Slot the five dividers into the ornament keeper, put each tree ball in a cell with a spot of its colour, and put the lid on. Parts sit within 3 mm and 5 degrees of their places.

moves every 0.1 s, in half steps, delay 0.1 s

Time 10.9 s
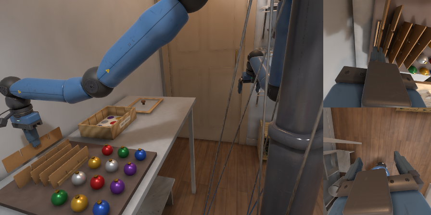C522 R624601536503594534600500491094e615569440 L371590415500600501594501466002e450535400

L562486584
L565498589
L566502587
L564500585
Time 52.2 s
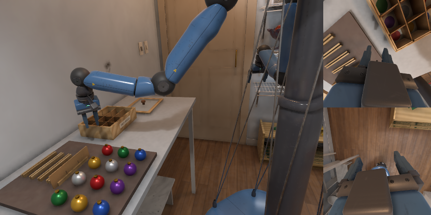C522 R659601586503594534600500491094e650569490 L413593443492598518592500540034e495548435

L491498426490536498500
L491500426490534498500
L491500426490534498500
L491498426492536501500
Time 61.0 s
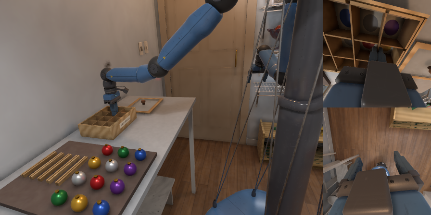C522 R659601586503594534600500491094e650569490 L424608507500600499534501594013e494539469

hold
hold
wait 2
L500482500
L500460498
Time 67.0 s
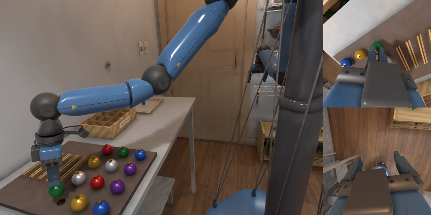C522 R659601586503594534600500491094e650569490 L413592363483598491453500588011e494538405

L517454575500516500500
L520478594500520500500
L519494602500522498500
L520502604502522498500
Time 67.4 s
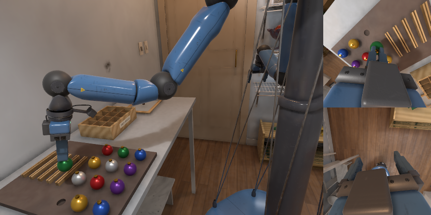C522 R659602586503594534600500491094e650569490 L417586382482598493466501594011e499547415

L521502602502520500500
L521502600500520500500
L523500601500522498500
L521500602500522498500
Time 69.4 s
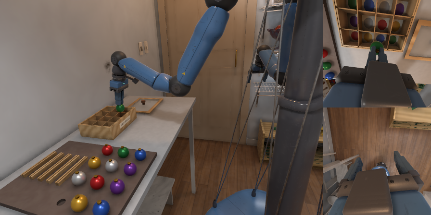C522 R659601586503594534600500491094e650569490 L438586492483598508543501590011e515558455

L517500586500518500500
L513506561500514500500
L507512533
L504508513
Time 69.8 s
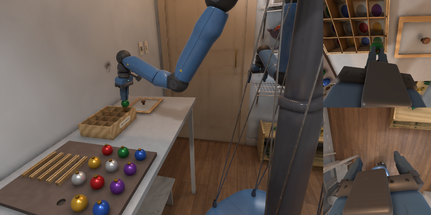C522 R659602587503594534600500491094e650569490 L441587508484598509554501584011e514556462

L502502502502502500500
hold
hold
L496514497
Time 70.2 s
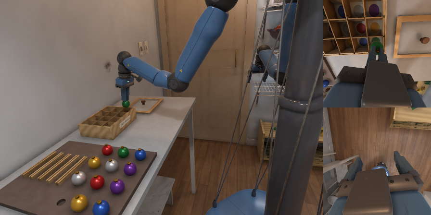C522 R659601586503594534600500491094e650569490 L441588509484598510554500584011e514556462

L495532495
L497548495
L498556498
L500552498
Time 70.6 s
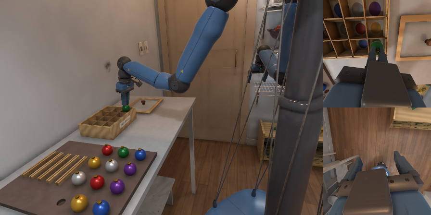C522 R659602586503594534600500491094e650569490 L440596508484598510554500584011e515557461

L502544498
L502530500
L500518500500500500507
hold
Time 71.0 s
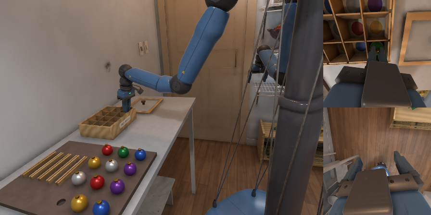C522 R659602586503594534600500491094e650569490 L440605508484598510554500584011e517558460

L500500500
hold
hold
L500500500
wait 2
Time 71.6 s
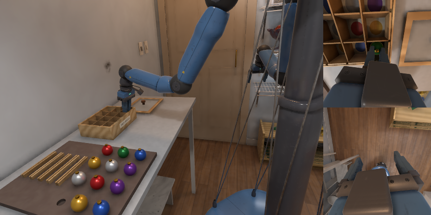C522 R659602586503594534600500491094e650569490 L440605508484598510554500584018e517558460

hold
L500480500
L501458496500498500500
L498446475500494500500
L496444449500490500508
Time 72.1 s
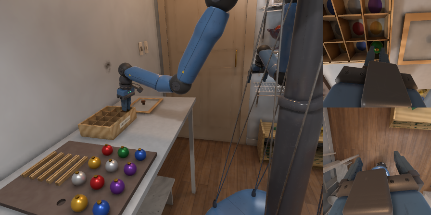C522 R659602586503594534600500491094e650569490 L440601508484598510554500584018e517558460

L494464420500484498500
L493490398498478498500
L493502390498476498500
L492502392498476498500
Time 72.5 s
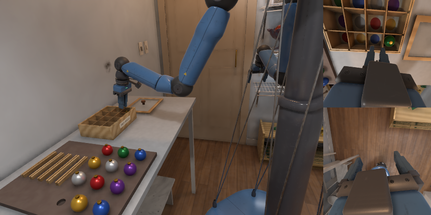C522 R659602586503594534600500491094e650569490 L439593489483598508541500591026e519561452

L492502392498476498500
L492502392498476498500
L492500392498476498500
L492502394498476498500
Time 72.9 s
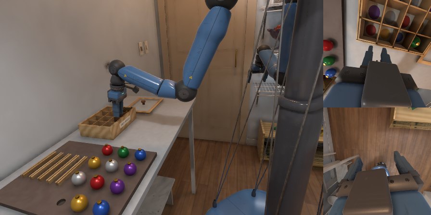C522 R659602586503594534600500491094e650569490 L438593464484599504524500597026e521562444

L490502391498476498500
L490500391498476500500
L492500392498476500500
L492502392498476498500
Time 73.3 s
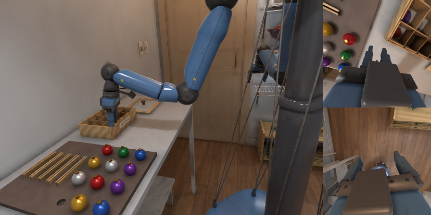C522 R659601586503594534600500491094e650569490 L436594443484599501508500600026e521563439

L492502392500476498500
L492500392500478498500
L492500392498478498500
L490500391498476498500
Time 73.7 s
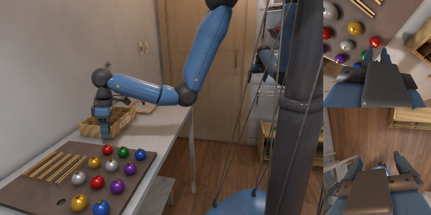C522 R659602586503594534600500491094e650569490 L435594416486599499488499599026e517561430

L492502392498476498500
L492500392500476498500
L492500394500476498500
L492500394498476500500
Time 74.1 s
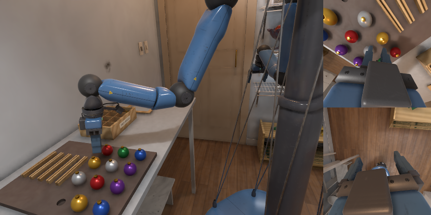C522 R659602586503594534600500491094e650569490 L433594392489599497470499595026e511556420

L492500392498476500500
L492500392500476498500
L492500396500478498500
L492502408500480498500
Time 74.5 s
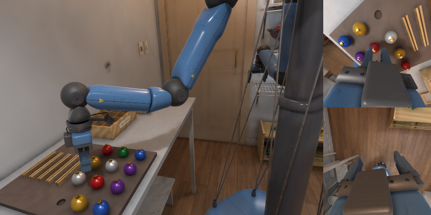C522 R659602586503594534600500491094e650569490 L432595371490599495455500589026e507551411

L496508435500486500500
L498514463500492500500
L498510486
hold
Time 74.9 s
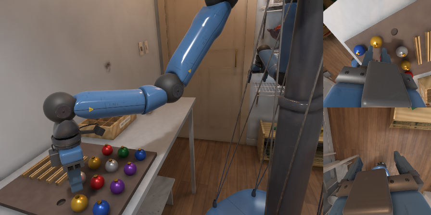C522 R659601586503594534600500491094e650569490 L431597356492600495445500583026e502544403

hold
hold
L500510498498500502500
L498522498
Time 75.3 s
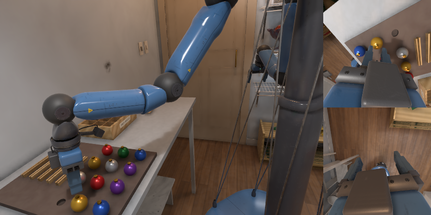C522 R659602587503594534600500491094e650569490 L431597355492600495445500583026e502544403

L498528498
L498528498
L498524500500500502500
L500516500
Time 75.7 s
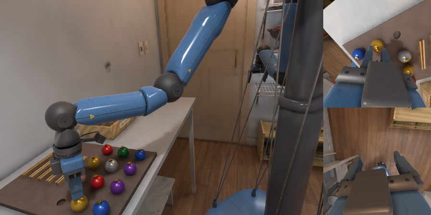C522 R659601586503594534600500491094e650569490 L431603355491599494445500583026e502544403

hold
hold
L500498500500500500483
hold
L500500500
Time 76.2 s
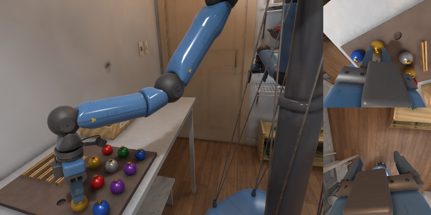C522 R659601586503594534600500491094e650569490 L431605355491599494445500583026e502545403

hold
hold
hold
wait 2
L500484500
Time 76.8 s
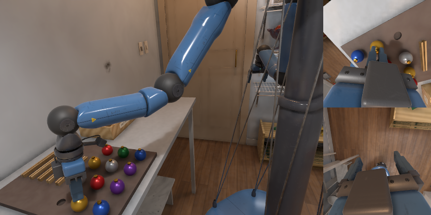C522 R659602586503594534600500491094e650569490 L431605355491599494445500583011e502545403

L500462500
L499436504
L500420514500502500500
L501430545500510500500
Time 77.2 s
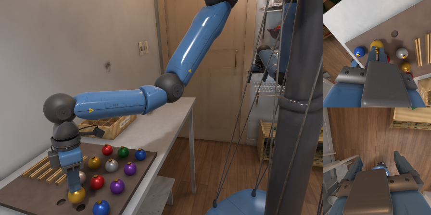C522 R659601586503594534600500491094e650569490 L431595355491599494445500583011e502545403

L501454575500516500500
L502478595500520498500
L501494601500522498500
L502502604500522500500
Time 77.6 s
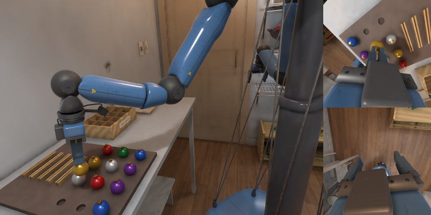C522 R659602586503594534600500491094e650569490 L431586375490599495458501591011e505550413

L502502604500522500500
L503500602502522498500
L501500601502522498500
L500500603500522500500
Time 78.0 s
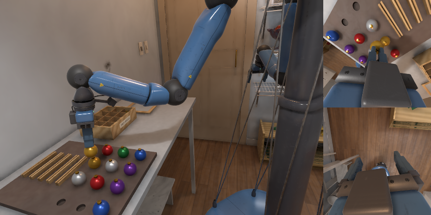C522 R659601586503594534600500491094e650569490 L431586398490599497474500596011e508555423

L502500604500522500500
L503500602502522500500
L501500601502522500500
L503500602500522500500
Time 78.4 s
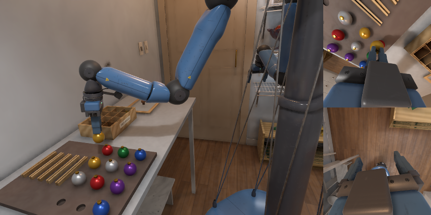C522 R659602586503594534600500491094e650569490 L431586421489599498490500600011e511558432

L501500601500520500500
L501500601502520498500
L502500604502522498500
L502500604500522500500
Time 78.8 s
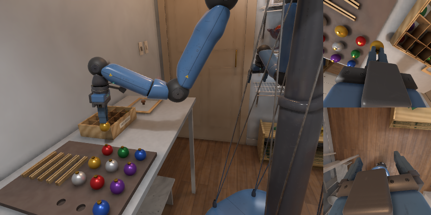C522 R659601586503594534600500491094e650569490 L431586444489599500507500600011e511558440

L501500601500522500500
L501498601502522500500
L501498601502522500500
L502500595500520500500
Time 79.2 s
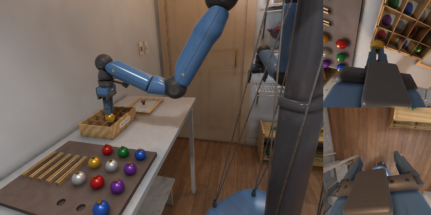C522 R659602586503594534600500491094e650569490 L431586464489599502521500598011e510557446

L501500585500518500500
L503506561502514500500
L503512535502508500500
L500508514
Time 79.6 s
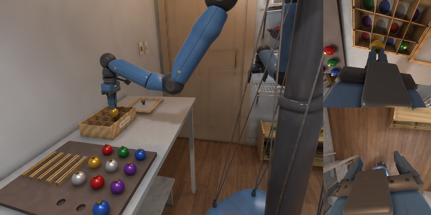C522 R659602587503594534600500491094e650569490 L431588481490599503533500594011e508555453

L500502502
hold
hold
L498516498
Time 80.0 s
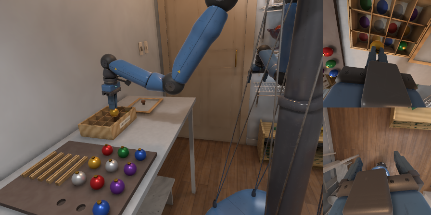C522 R659601586503594534600500491094e650569490 L431588481490599503534500594011e508555453

L497534495
L499548496
L500554498
L500552498
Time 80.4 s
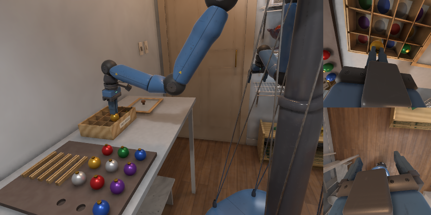C522 R659602586503594534600500491094e650569490 L430598480490599503534500594011e510556452

L500542500
L500528500
L502518500500500502507
hold
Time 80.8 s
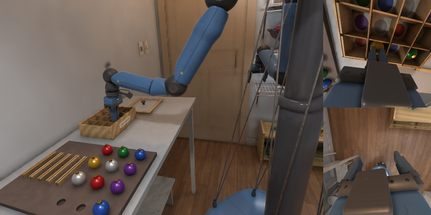C522 R659602586503594534600500491094e650569490 L430605480489599503534500594011e511557452

L500502500
hold
hold
hold
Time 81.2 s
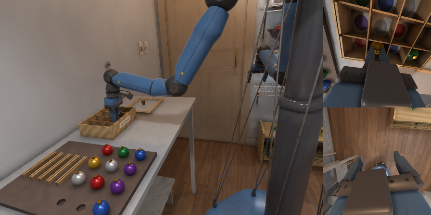C522 R659602586503594534600500491094e650569490 L430605480489599503534501594018e512557452

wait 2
L502482500
L501462496
L497446479500496498500
L494442457500490498508
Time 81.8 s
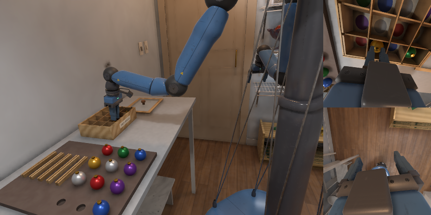C522 R659602587503594534600500491094e650569490 L430600479489599503533500594018e511557452

L493462428500484498500
L490488405499480496500
L488500395499478496500
L488502395499478496500
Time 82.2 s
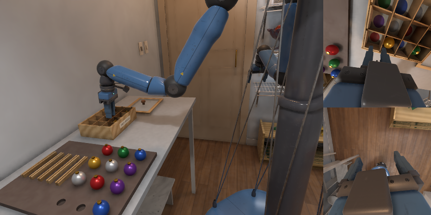C522 R659602587503594534600500491094e650569490 L429593465491600502523500597026e509557447

L487502397499478496500
L487502399498478498500
L487502397498478498500
L489502397499478496500
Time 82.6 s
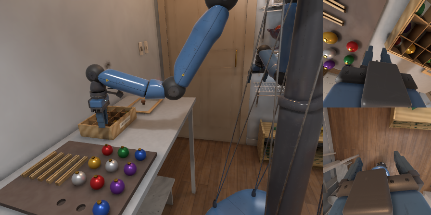C522 R659601586503594534600500491094e650569490 L426594442493600500506500600026e508556439

L488500395501478496500
L487502397500478498500
L487502397498478498500
L489502397499478496500
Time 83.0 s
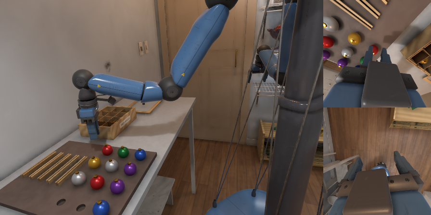C522 R659601586503594534600500491094e650569490 L424594416496600500487500599026e502552428

L489500397501478496500
L489500399500478498500
L488500403500480498500
L489502413500482498500
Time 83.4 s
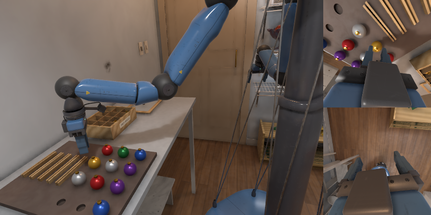C522 R659602586503594534600500491094e650569490 L422595393499600500470500595026e497546417

L493508438498486498500
L497514465498492498500
L498510488
hold
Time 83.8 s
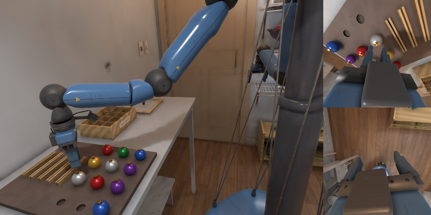C522 R659601586503594534600500491094e650569490 L421597381501600500462500592026e494541412

hold
hold
L500510498500500502500
L499522496
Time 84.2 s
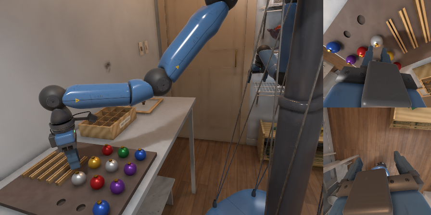C522 R659602587503594534600500491094e650569490 L420597382501600500462501592026e494541412

L497530495
L496528497500500502500
L500522500
L500516500
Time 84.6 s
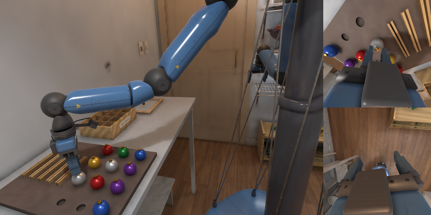C522 R659601586503594534600500491094e650569490 L420603381500600500462500592026e494541412

hold
hold
L502500500500500500483
L502500500
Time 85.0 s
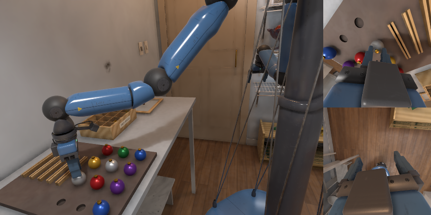C522 R659601586503594534600500491094e650569490 L420605381499600500462500592026e494541412

hold
hold
hold
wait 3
L500484500
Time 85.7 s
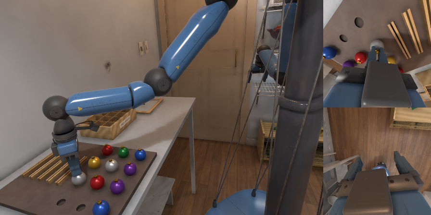C522 R659602586503594534600500491094e650569490 L420605381499600500462500592011e494541412

L500462500
L499434504
L500420514500502500500
L499432546500510500500
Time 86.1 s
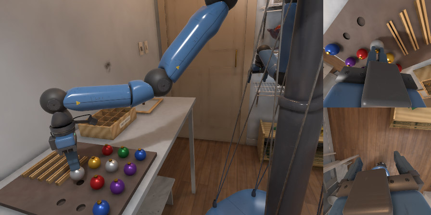C522 R659601586503594534600500491094e650569490 L420597381499600500462500592011e494542412

L498454579500516500500
L499478597500520498500
L498494603500520498500
L498500603500520500500
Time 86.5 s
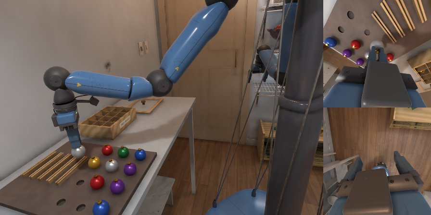C522 R659601586503594534600500491094e650569490 L419586396499600499472500596011e494544419

L498500603502522500500
L498500603502522498500
L498500603500520498500
L500500603500520500500
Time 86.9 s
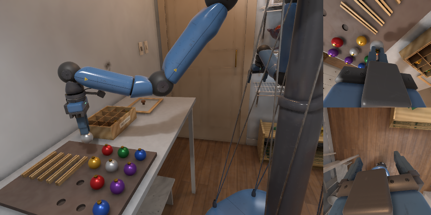C522 R659601586503594534600500491094e650569490 L419586419500600500488500599011e495547429

L500500605500522500500
L498500605500522500500
L496498603502520500500
L498498603502520500500
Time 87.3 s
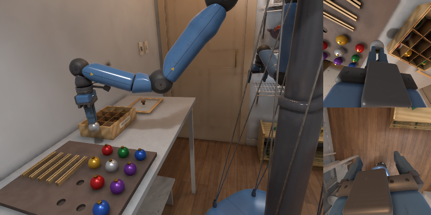C522 R659602587503594534600500491094e650569490 L418586445500600499506501600011e495547442

L498500603500520500500
L498500603500520500500
L499498601502522500500
L499498597502520500500
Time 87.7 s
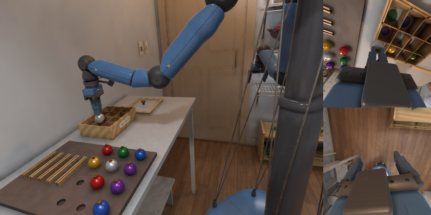C522 R659601586503594534600500491094e650569490 L417586465500600499520501598011e494545450

L499500589500518500500
L499508562500514500500
L501512535
L500508514502502500500
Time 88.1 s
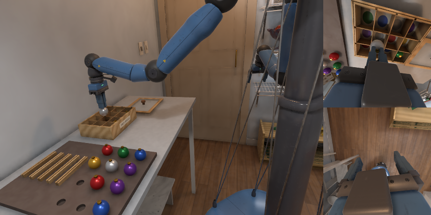C522 R659602587503594534600500491094e650569490 L417587484500600499533501594011e491541459

hold
hold
hold
L498516498
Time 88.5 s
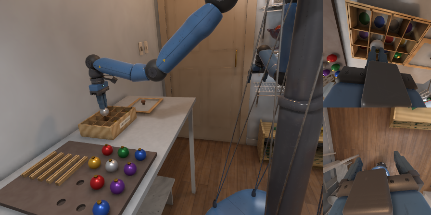C522 R659601586503594534600500491094e650569490 L417588486500600500534500594011e491540459

L499534496502500502500
L499548496
L498554498
L500552500
